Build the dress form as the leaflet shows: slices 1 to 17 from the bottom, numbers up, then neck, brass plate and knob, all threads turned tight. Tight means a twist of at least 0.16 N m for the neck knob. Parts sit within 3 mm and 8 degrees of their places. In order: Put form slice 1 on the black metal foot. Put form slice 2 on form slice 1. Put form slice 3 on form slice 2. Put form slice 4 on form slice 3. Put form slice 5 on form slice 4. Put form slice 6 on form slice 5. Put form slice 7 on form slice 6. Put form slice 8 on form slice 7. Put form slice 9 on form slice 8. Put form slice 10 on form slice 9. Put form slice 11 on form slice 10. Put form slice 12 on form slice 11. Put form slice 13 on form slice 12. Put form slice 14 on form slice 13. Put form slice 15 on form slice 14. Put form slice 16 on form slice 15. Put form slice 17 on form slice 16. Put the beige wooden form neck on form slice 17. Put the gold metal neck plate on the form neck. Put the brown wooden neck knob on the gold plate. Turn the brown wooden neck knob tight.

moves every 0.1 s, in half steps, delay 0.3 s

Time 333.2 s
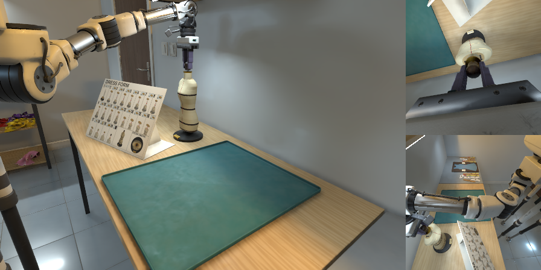C522 R483531520500600500461500592029e417496463

R500500500500612500500
R500500500500612500500e498502500
R500500500500614500500
R500500500500614500500
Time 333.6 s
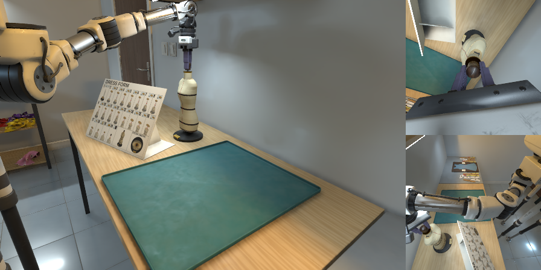C522 R483531520500600501543499590029e417497463

R500500500500612500500e498502500
R500500500500612500500
R500500500500612500500
R500500500500612500500e496500500
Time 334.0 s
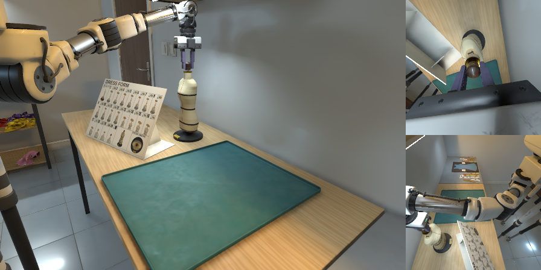C522 R483531520500600501596500528029e417498463

R500500500500606500500
R500500500500566500500
R500500500500524500500
hold
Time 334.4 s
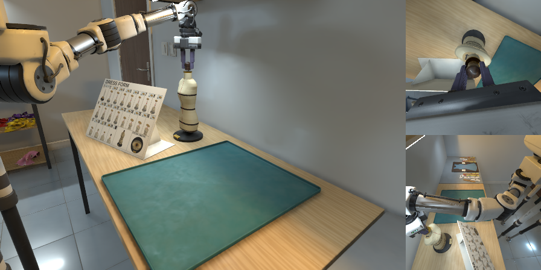C522 R483531520501600501586500449029e417498463

hold
R500500500500500500512
hold
hold
hold
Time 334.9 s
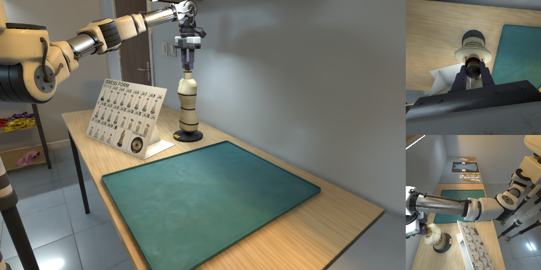C522 R483531520501600501580500440029e417499463

R500500500500492500500
R498500500500452500500
R498498502500406500500e502494498
R500498502500386500500
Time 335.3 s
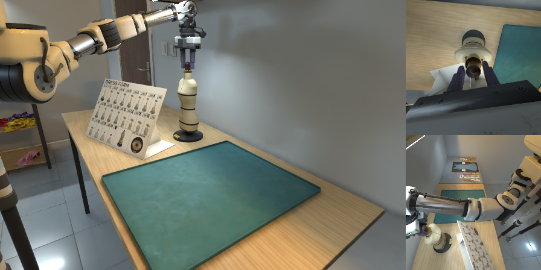C522 R483531520501600501581500441041e417499463

R500498500500382500500e502492498
R500500498500380500500
R500500500500380500500
R500500500500382500500e502496498
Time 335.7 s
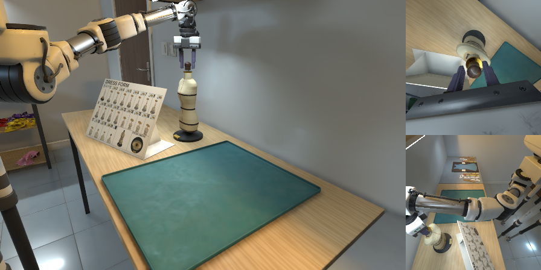C522 R483530520500600501600500504041e417498463

R500500500500382500500
R500498500500380500500e500492496
R500500500500380498500
R500500500500380500500
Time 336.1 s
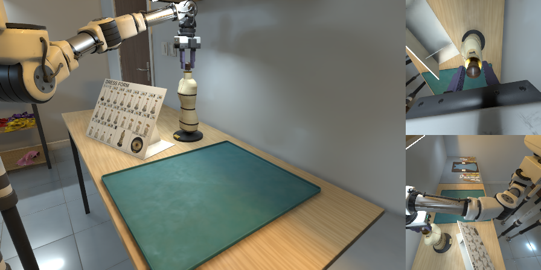C522 R483530520500600501560499580041e417497463

R500500500500380500500e500496498
R502500500500382500500
R500500500500382500500e500494498
R500500500500380500500
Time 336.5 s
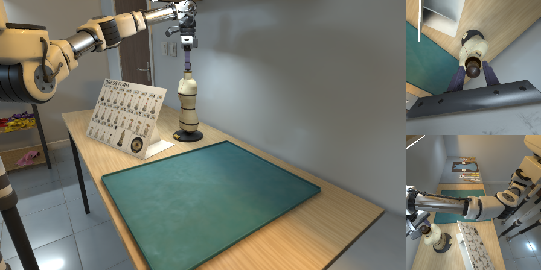C522 R483530520500600501475499597041e417496463

R498500500500380500500e498494498
R500500500500382498500
R500500500500382498500e498492500
R500500500500380500500
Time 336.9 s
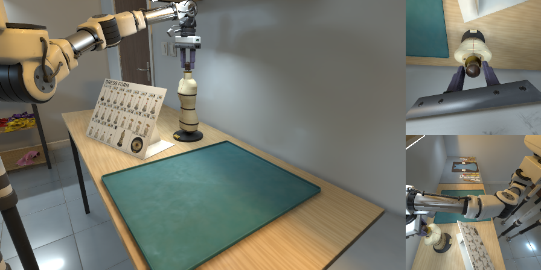C522 R483530520500600501409500542041e417495462

R500500500500380500500
R500500500500382500500e498492496
R500500500500390500485
R500498500500430500500
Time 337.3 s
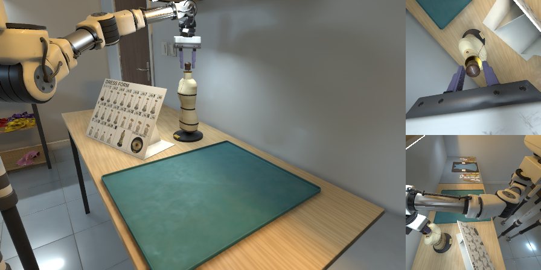C522 R483530520500600501410501456041e417494462

R500500500500474498500
hold
hold
hold
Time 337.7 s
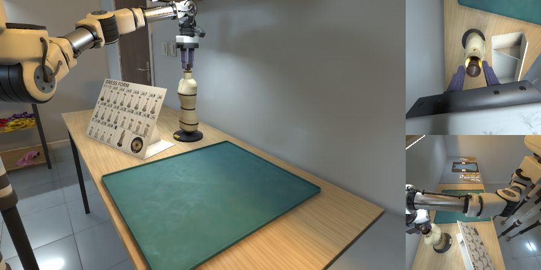C522 R483530520501600501454501411041e417493462

R502500500500508500500
R502502500500550500500
R500502500500594500500e502504502
R500502500500616500500
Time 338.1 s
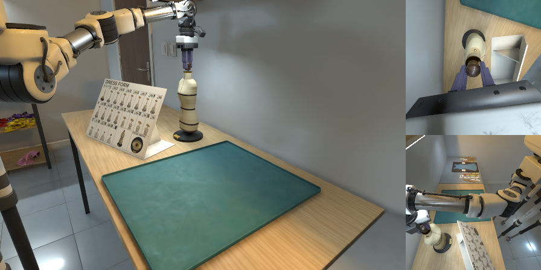C522 R483530520501600501454501411029e416493462

R500502500500620502500e506504502
R500502500500620502500
R500502498500620500500
R498502498500620500500e500504504
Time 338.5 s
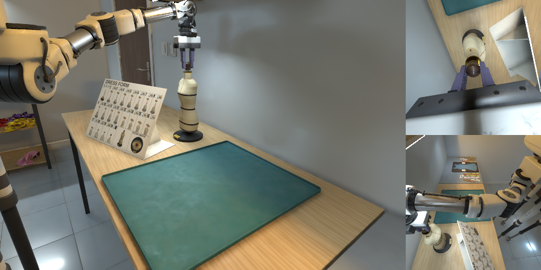C522 R483530520501600501408501460029e417494462

R498502498500620502500
R498504500500620502500e500502500
R498504500500620502500
R496504500500620502500
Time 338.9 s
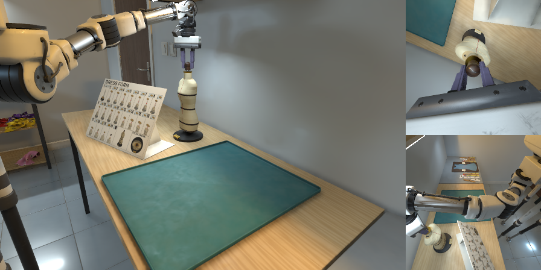C522 R483530520501600501411500546029e417496462

R496504500500620502500e498504502
R496504500500620500500
R496504502500620500500
R496504502500620502500e498504500
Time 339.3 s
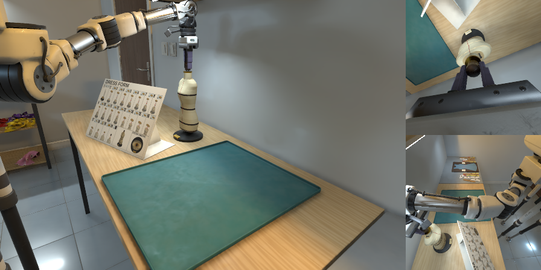C522 R484530520500600501481499598029e417497463

R496504502500620502500
R496504502500620500500
R496504504500620500500e496502500
R498504504500620500500
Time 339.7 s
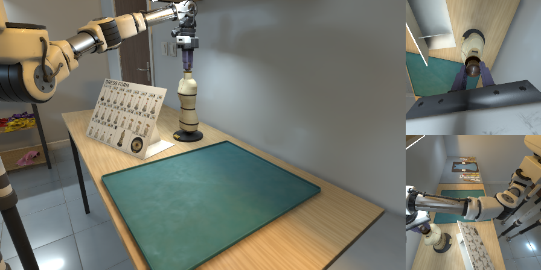C522 R483530520500600501565499576029e417498463

R498504504502618500500
R498506504502620500500e496502502
R498506504500612500500
R498506504500570500500
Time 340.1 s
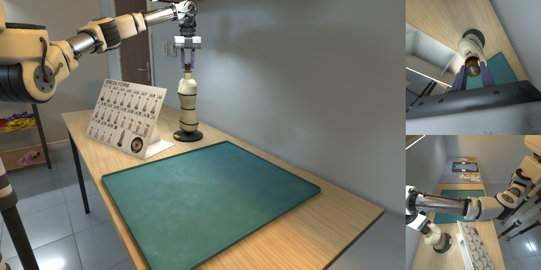C522 R483531520500600500600500497029e417499463

hold
R500506504500504500500
hold
hold
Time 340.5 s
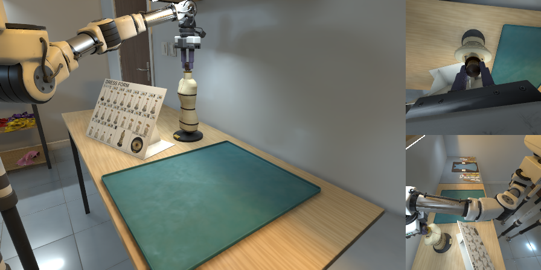C522 R483531520501600501578500438029e417499463

R500506504500498500511
hold
hold
hold
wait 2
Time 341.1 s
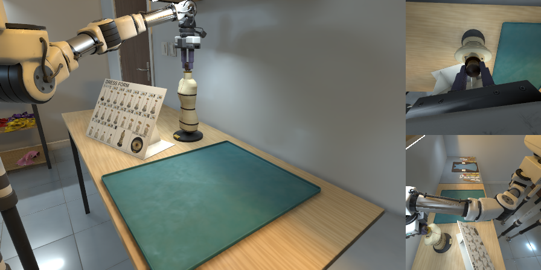C522 R483531520501600501577500437029e417499463

R498498498500492500500
R498496498500454500500
R498494498500412500500e496490498
R500494500500394500500
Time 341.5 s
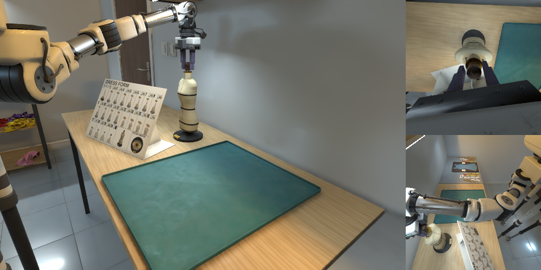C522 R483531520501600501578500438040e417499463

R500496500500390500500
R500500500500390500500e500498500
R500500500500390500500
R500500500500390500500e500492498
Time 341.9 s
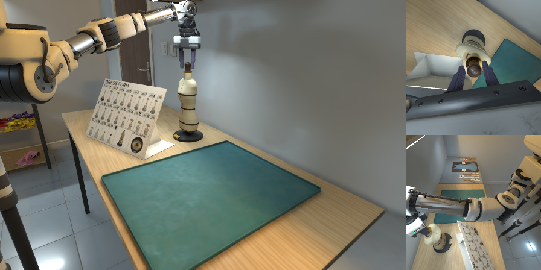C522 R483530520501600501600499496040e417498463

R500500498500390500500
R500500500500390500500
R500500500500390500500e504494500
R500500500500390500500
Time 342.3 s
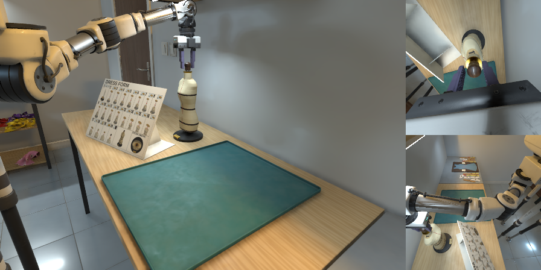C522 R483530520500600501571499570040e416497463

R500500500500390500500
R500500500500390500500e502496498
R500500500500390500500
R500500500500390500500
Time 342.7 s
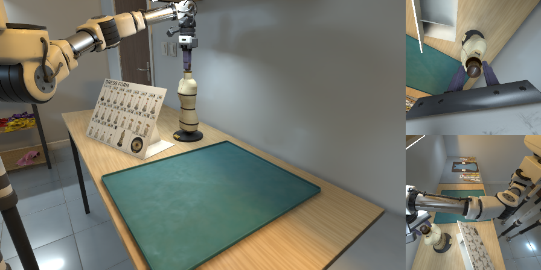C522 R483530520500600501497499600040e417497463

R500500500500390498500e498494500
R500500500500390498500
R500498500500388500500
R500500500498388500500e502492496
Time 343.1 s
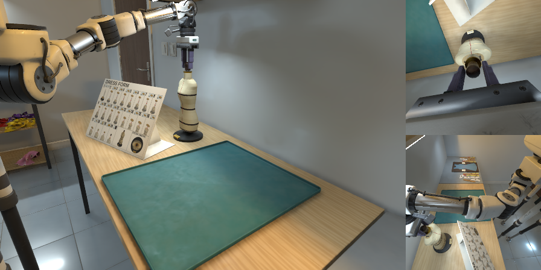C522 R483530520500600501425500566040e417496462

R500500500498390500500
R500500500500390500500
R502502500500390500500e496496496
R500502500500390500500
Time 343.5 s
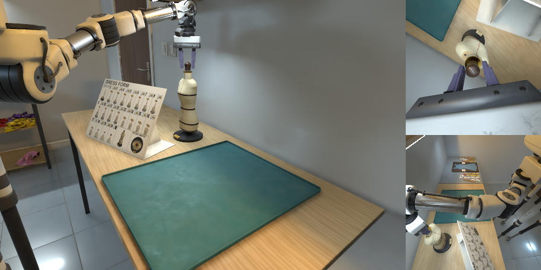C522 R483530520500600500401500489040e417494462

R500498500500398500486
R500498500500436500500
R500500500500476500500
hold
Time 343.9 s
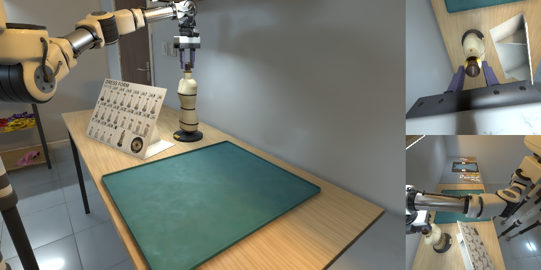C522 R483530520501600501440501420040e417494462

hold
hold
R500500498500508500500
R500500498500550500500e500496500
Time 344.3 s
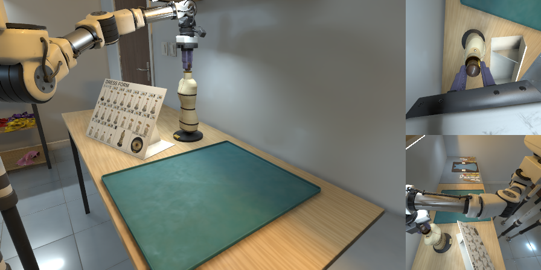C522 R483530520501600501456501410029e417494462

R498500498500596500500
R498502498500618500500
R498502498500622500500e500506504
R498502498500622500500
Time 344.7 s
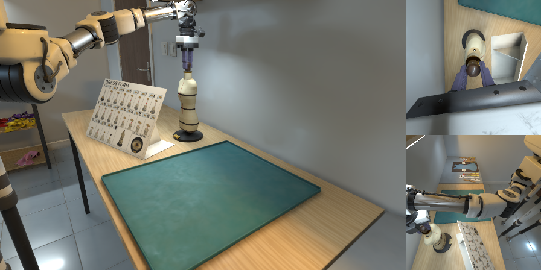C522 R483530520501600501436501423029e416494462

R498502498500622500500e500502502
R498502498500622502500
R498502498500620502500
R498502498498620502500e502506500
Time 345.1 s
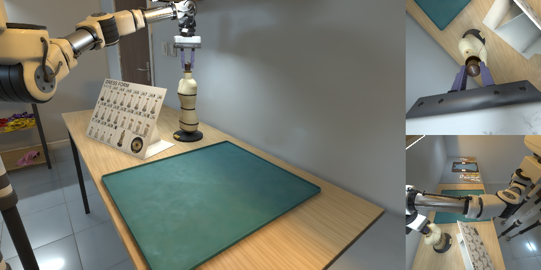C522 R483530520501600501400501502029e416495462

R496502498498622502500
R496502498500622502500
R496504498500622500500e496504502
R496504498500622500500
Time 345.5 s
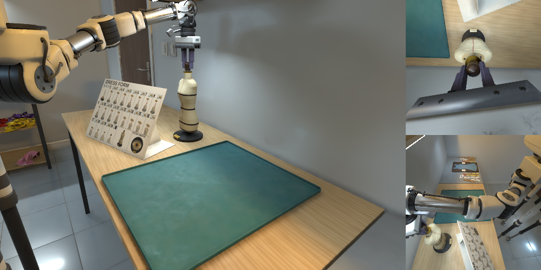C522 R483530520501600501438500579029e417496463

R494504500500622502500
R496504500500622502500e498502502
R496504500500622502500
R496504500500620500500
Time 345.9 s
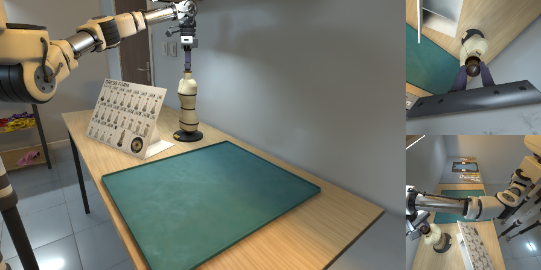C522 R483530520501600501523499597029e417497463

R496504500500620500500e496504502
R496504502500622502500
R496504502500614502500
R496504502500572500500
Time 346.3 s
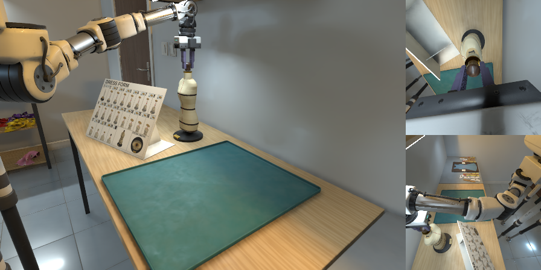C522 R483530520501600501590499543029e417498463

R496504502500528500500
hold
hold
R498504502500550502500e500496498
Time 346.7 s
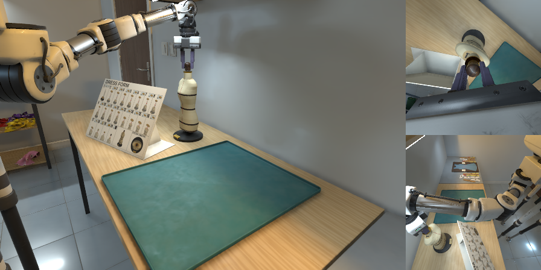C522 R483531520501600501598499480029e417499463

R498504500500590502500
R498506500500568500500
R498504502500526500500
hold
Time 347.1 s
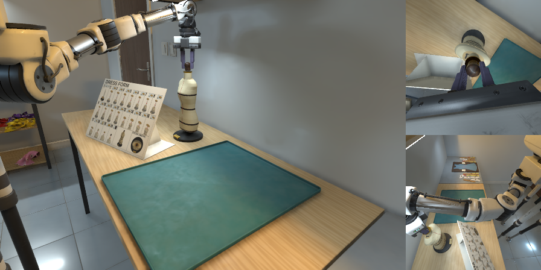C522 R483531520501600501590500456029e417499463

hold
R498504500500500500511
hold
hold
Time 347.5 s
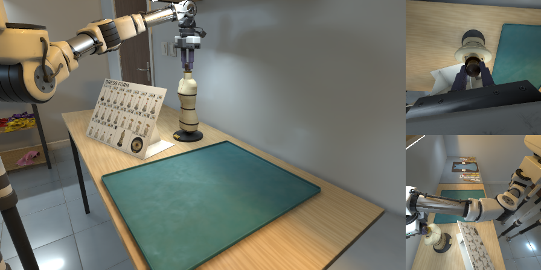C522 R483531520501600501579500439029e416499464

hold
R500500500500492502500
R500498500500450500500
R500494500500406500500e504490498
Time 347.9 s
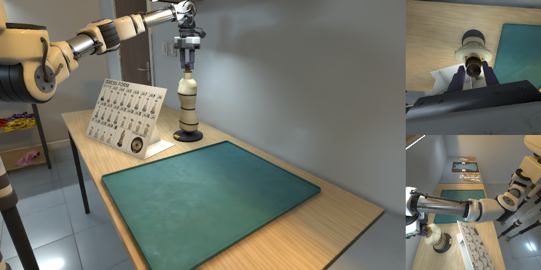C522 R483531520501600501579500439040e416499464

R500496500500386500500
R502496500500382500500e506492498
R500500500500380500500
R500500500500380500500e500494498
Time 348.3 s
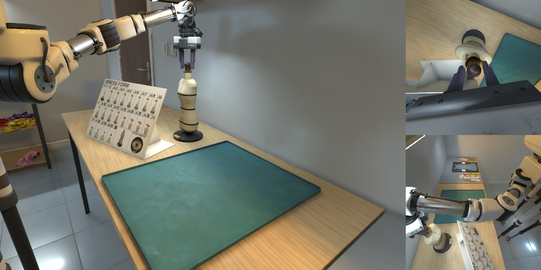C522 R483530520500600501598500481040e416498463

R498500500500380500500
R500498500500380500500
R500500500500380500500e500496498
R500502500500380500500
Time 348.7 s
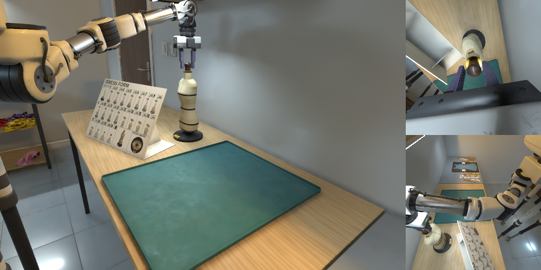C522 R483530520500600501577499564040e417497463

R500500500500380500500e500494498
R500500500500382500500
R500500500500382500500e500494498
R500500500500380500500
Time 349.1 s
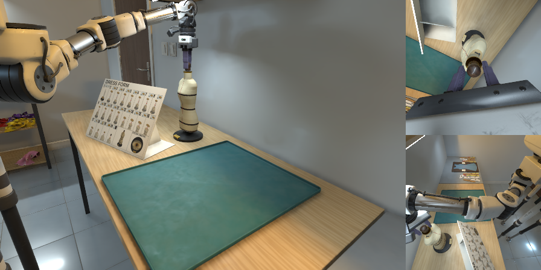C522 R483530520500600501498499600040e417496463

R500498500500380500500e498496496
R500500500500380498500
R500500500500380500500e498492496
R500500500500380500500
